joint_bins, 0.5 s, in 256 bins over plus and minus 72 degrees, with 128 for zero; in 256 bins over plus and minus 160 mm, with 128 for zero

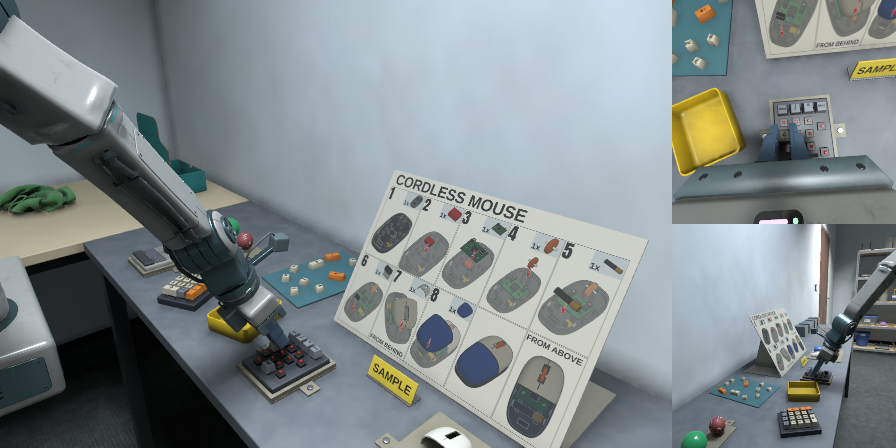R joints 80 49 51 131 68 -17 61, 460 -222 46, 46 1 -89, 3 -100 0, 14. Torso joints 528. Camera 138 -791 505, 57 73 -38, 79 -62 -1

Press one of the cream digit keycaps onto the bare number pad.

128 127 128 128 129 129 128 51 129
